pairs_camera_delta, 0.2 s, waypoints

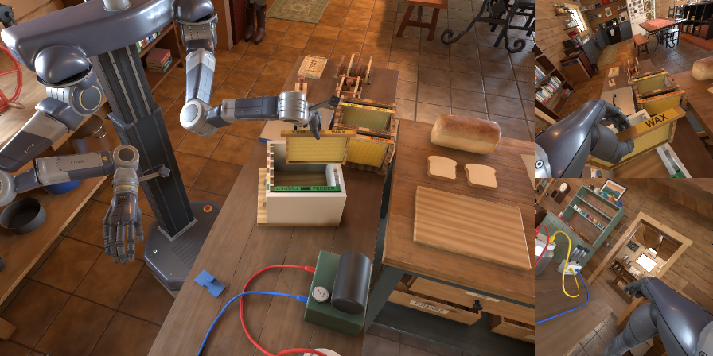R -339 177 874, 9 96 25, 11 24 -96, 96, tips 15 -12 123, 21 106 124, 4 106 125, -13 107 122, -28 104 102. L 155 -143 1067, 36 60 71, -4 77 -63, 15, tips 16 -31 124, 24 -61 125, 7 -61 125, -10 -43 56, -22 -42 51. Base. Camera 1065, -1 -65 -76

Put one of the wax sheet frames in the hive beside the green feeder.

R: position x=+0 y=+0 z=+0 thumb thumb_x=+0 thumb_y=+0 thumb_z=+0 index index_x=+0 index_y=+0 index_z=+0 ring ring_x=+0 ring_y=+0 ring_z=+0 | L: position x=-26 y=+30 z=-14 rotation rx=-0.3 ry=-1.3 rz=-0.7 grip=-14 thumb thumb_x=+1 thumb_y=-14 thumb_z=-5 index index_x=-1 index_y=+8 index_z=-2 middle middle_x=-1 middle_y=+7 middle_z=-3 ring ring_x=+0 ring_y=+0 ring_z=+0 little little_x=+1 little_y=+1 little_z=+1 | base forward=+0 left=+0 turn_left=+0.0
